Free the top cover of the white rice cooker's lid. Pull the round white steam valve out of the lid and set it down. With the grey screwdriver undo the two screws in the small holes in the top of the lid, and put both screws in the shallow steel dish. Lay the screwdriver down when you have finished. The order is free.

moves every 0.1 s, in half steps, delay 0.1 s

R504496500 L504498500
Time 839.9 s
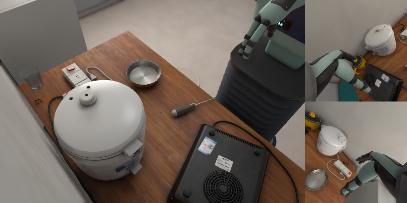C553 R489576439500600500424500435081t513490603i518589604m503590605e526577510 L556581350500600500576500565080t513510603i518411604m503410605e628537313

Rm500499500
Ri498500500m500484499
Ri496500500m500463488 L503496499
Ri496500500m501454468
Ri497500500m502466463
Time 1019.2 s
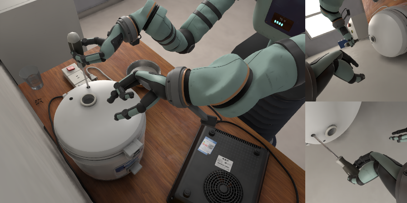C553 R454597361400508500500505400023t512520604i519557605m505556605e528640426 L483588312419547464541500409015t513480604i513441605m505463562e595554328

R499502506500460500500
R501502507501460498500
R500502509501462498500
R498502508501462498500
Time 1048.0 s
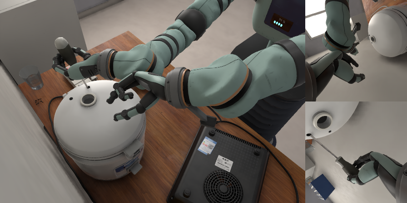C553 R449596356439507579423516438023t513520605i520556606m506556605e528603398 L483588312419547464541500409015t513480604i513441605m505463562e595554328

hold
hold
hold
hold
R504496506
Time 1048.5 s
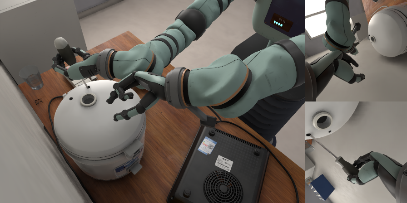C553 R449596356438507579423516438023t513520605i520556606m506556605e528603398 L483588312419547464541500409015t513480604i513441605m505463562e595554328

hold
hold
hold
R505498504499500502500
R507500508498500504500
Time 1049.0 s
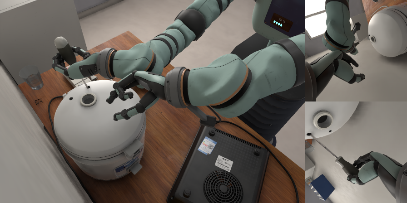C553 R449596356438507579423516438023t513520605i520556606m506556605e528604398 L483588312419547464541500409015t513480604i513441605m505463562e595554328

R510500511496488505500
R512500512494474504500
R513500515495466502500
R513500515495464502500
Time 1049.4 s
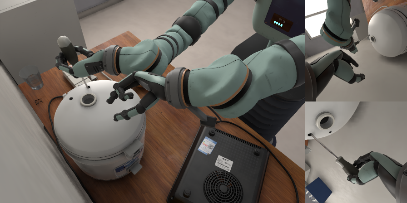C553 R450596357431508572429513430023t513520605i520556606m506556605e526614403 L483588312419547464541500409015t513480604i513441605m505463562e595554328

R512502512495464502500
R510502511495464502500
R509502513496464503500
R509502513496464503500
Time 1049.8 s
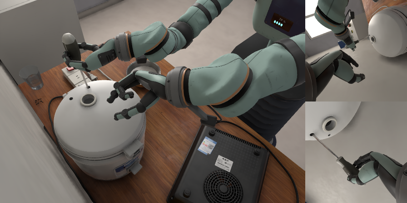C553 R452596359413509549452509413023t513520605i520556606m506556605e523626415 L483588312419547464541500409015t513480604i513441605m505463562e595554328

R509502513496462503500
R508502515496462503500
R507502512496464503500
R503502508497464501500
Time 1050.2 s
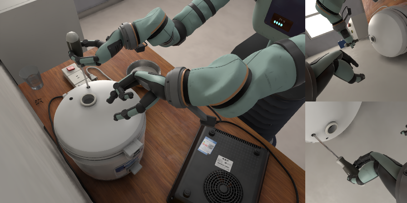C553 R454597361403508522478506403023t513520605i520556606m506556605e520633428 L483588312419547464541500409015t513480604i513441605m505463562e595554328

R499502506500462500500
R499502506500462500500
R499502506500462500500
R498502508501460498500
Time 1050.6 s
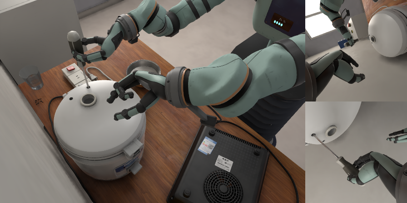C553 R454597362400507495505504400023t513520604i520556606m506556605e515633442 L483588312419547464541500409015t513480604i513441605m505463562e595554328

R500502509501460498500
R499502506501462498500
R497502505501462498500
R497502505500462500500
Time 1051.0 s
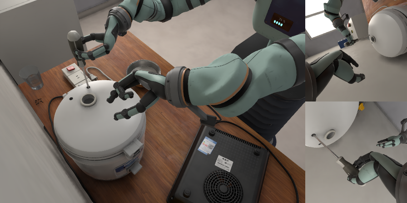C553 R454597362406507467533505406023t513520604i520556606m505556605e510626457 L483588312419547464541500409015t513480604i513441605m505463562e595554328

R497502505500462500500m499494498
R497502507501462498500
R494500508501462498500
R495500506501462498500
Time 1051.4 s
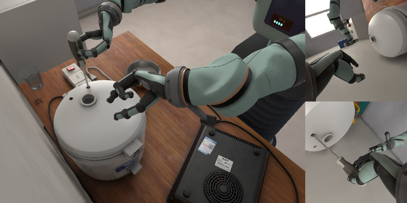C553 R454597363419507442558505419023t512520604i520556606m505556605e506613468 L483588312419547464541500409015t513480604i513441605m505463562e595554328

R498500504500462500500
R497500501500462500500
R499500502500474500500
R502500501500490500500
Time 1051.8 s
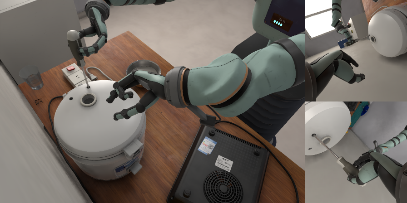C553 R453597363439508422579505439023t512520604i520556606m504556605e505615463 L483588312419547464541500409015t513480604i513441605m505463562e595554328

hold
hold
hold
hold
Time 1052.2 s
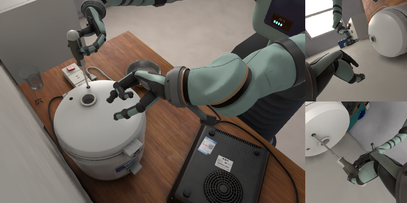C553 R454597363442507419582505442023t513520604i520556606m504556605e505615462 L483588312419547464541500409015t513480604i513441605m505463562e595554328

R501498498
R503496499
R503492499
R502490501
R504486502
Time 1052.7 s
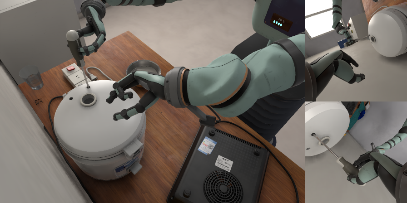C553 R453596363442508419581505442023t514520605i520556606m505556605e505614462 L483588312419547464541500409015t513480604i513441605m505463562e595554328

R504484500
hold
hold
Rt502516495i499492497m500494498
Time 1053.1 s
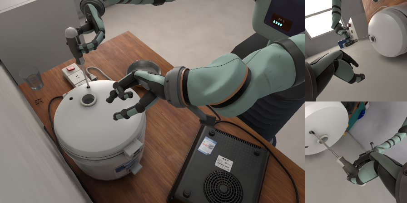C553 R453594363442508419581505442023t514520605i520557606m505556605e505613462 L483588312419547464541500409015t513480604i513441605m505463562e595554328

hold
hold
hold
hold
hold
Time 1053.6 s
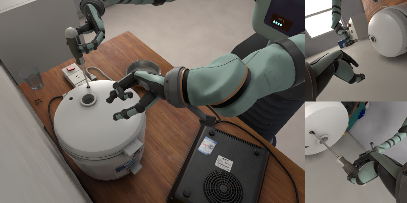C553 R453594363442508419581505442023t514520604i520557605m505556605e505613462 L483588312419547464541500409015t513480604i513441605m505463562e595554328

R505496498
hold
R505496498
hold
Rt501515496m500494498
hold
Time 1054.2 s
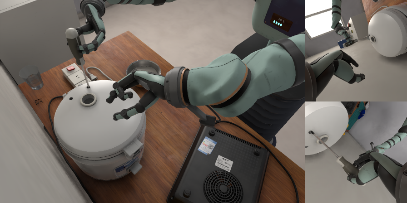C553 R453594363442508419581505442023t514520604i520557605m505556605e505613462 L483588312419547464541500409015t513480604i513441605m505463562e595554328

R504494500
R504490500
R504490500
hold
R502494501
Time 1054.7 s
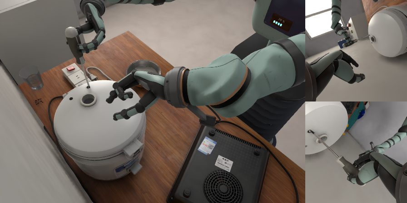C553 R454594363442508419581505442023t513520604i520557605m505556605e505613462 L483588312419547464541500409015t513480604i513441605m505463562e595554328

hold
R504496500
hold
hold
R504492500
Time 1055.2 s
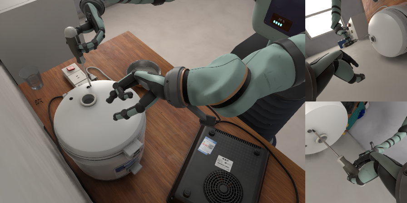C553 R453594363442508419581505442023t513520604i520557605m505556605e505613461 L483588312419547464541500409015t513480604i513441605m505463562e595554328

R504490500
R504492500500500504500
R503496499500500509500
R503496499
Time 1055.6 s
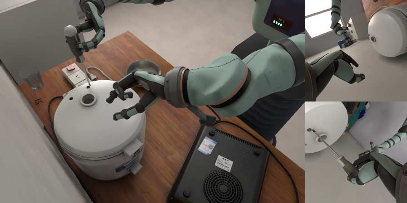C553 R453593363442506419581507442023t513520604i520557605m505556605e505613461 L483588312419547464541500409015t513480604i513441605m505463562e595554328

hold
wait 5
R503498499
R502500501
R502502501
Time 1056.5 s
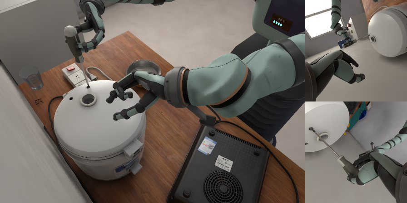C553 R453593363442505419581508442023t513520604i520557605m505556605e505613461 L483588312419547464541500409015t513480604i513441605m505463562e595554328

R503504499
Rt500515496
hold
hold
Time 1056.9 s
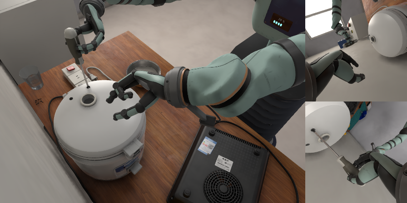C553 R453594363442505419581508442023t513520604i520557605m505556605e505614461 L483588312419547464541500409015t513480604i513441605m505463562e595554328

hold
hold
R504498500
hold
hold
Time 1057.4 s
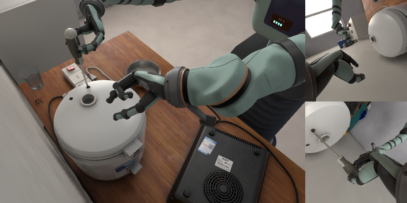C553 R453594363442506419581508442023t513520604i520557605m505556605e505614461 L483588312419547464541500409015t513480604i513441605m505463562e595554328

R507496499
hold
R504496500
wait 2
R504498500
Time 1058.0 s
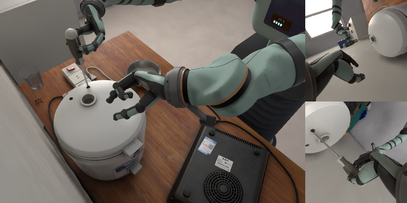C553 R453594362442505419581508442023t513520604i520557605m505556605e505614461 L483588312419547464541500409015t513480604i513441605m505463562e595554328

R504502500
hold
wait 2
R503498499
hold
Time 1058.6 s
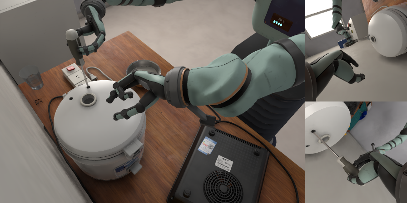C553 R453595362442505419581508442023t512520604i520556605m505556605e505614461 L483588312419547464541500409015t513480604i513441605m505463562e595554328

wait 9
R504498502499500502500
R505500503497500501500
R506500501497508501500
R505498498500522500500
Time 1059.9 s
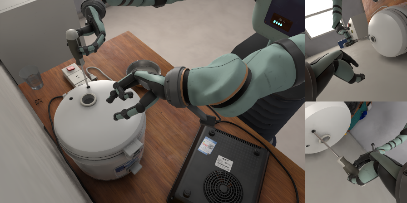C553 R453595363442504419581508442023t512520604i520556605m505556605e505615461 L483588312419547464541500409015t513480604i513441605m505463562e595554328

R505498498500532500500
R506498496500534500500t503516496
R506500496500534500500
R507500495500534500500
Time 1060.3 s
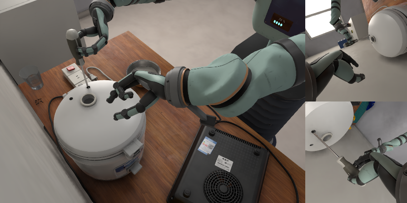C553 R454595362426504433567507426023t512520604i520556605m505556605e506613467 L483588312419547464541500409015t513480604i513441605m505463562e595554328

R507498495500534500500
R507498495502536501500
R504500495500536500500
R504500495500536500500
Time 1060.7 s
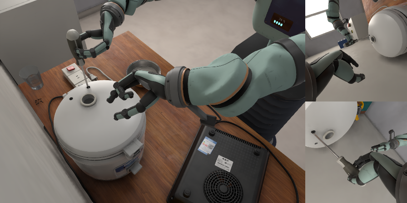C553 R454595362411504454546508412023t512520604i520556605m505556605e506614466 L483588312419547464541500409015t513480604i513441605m505463562e595554328

R504500495500538500500
R503500495499538502500
R503500495499536502500
R503500495500536500500
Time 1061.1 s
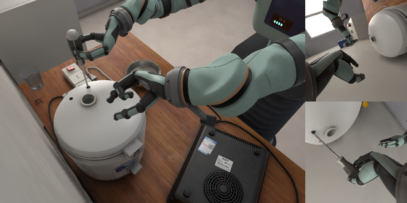C553 R454596362402504479521508403023t512520604i520556605m505556605e509624454 L483588312419547464541500409015t513480604i513441605m505463562e595554328

R502498496500530500500
Rt504516496
hold
R504500502
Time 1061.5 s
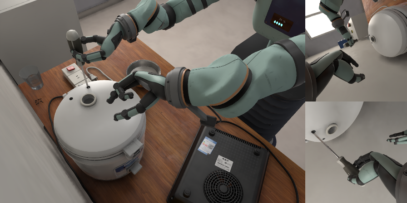C553 R454596361400504498502508400023t512520604i520556605m505556605e512628445 L483588312419547464541500409015t513480604i513441605m505463562e595554328

hold
hold
R500500500
hold
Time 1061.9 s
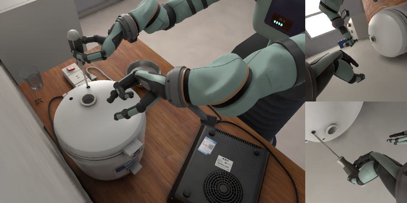C553 R454596361400504498502508400023t512520604i520556605m505556605e512628444 L483588312419547464541500409015t513480604i513441605m505463562e595554328

hold
hold
hold
hold
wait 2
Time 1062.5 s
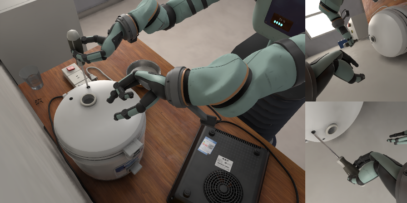C553 R454596361400504498502508400023t512520604i520556605m505556605e512628444 L483588312419547464541500409015t513480604i513441605m505463562e595554328

Rt505516496
hold
hold
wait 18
R501496503
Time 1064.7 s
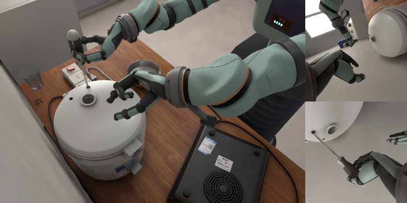C553 R454596361400504498502508400023t512520604i520556605m505556605e512628444 L483588312419547464541500409015t513480604i513441605m505463562e595554328

R501494503
R500494500
hold
hold
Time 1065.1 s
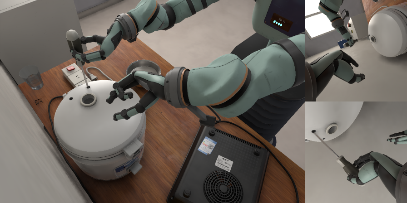C553 R454595361400504499502508400023t514520604i520556605m505556605e512628444 L483588312419547464541500409015t513480604i513441605m505463562e595554328

hold
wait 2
R504494500
R504492500
hold
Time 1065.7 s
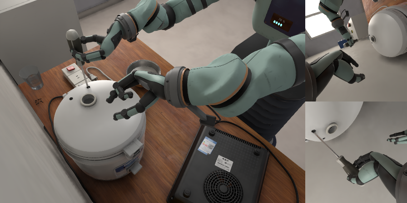C553 R454595362400504499502508400023t514520604i520556605m505556605e512628444 L483588312419547464541500409015t513480604i513441605m505463562e595554328

R507494499
hold
hold
hold
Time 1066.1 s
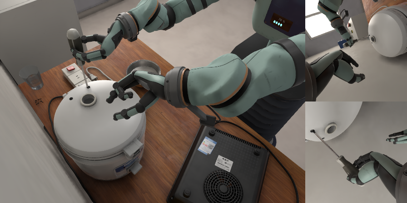C553 R454595361400504499502508400023t514520604i520556605m505556605e512628444 L483588312419547464541500409015t513480604i513441605m505463562e595554328

hold
hold
R503492499
R503488499
R504484502
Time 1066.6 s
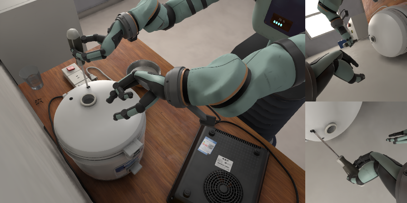C553 R454594361400504499502508400023t514520604i520556605m505556605e512628444 L483588312419547464541500409015t513480604i513441605m505463562e595554328

R506480501t501516496i498493499
R522472504501500498500
R543468507502500496500
R566470510503500495500
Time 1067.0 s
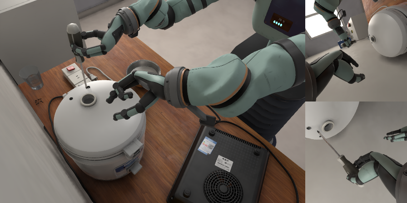C553 R456590362400505499502508400023t515521604i519558606m505555605e511626443 L483588312419547464541500409015t513480604i513441605m505463562e595554328

R583476511504500491500
R591484513505498489500t499515496i500491498
R595492515506498487500
R595498515505500485500
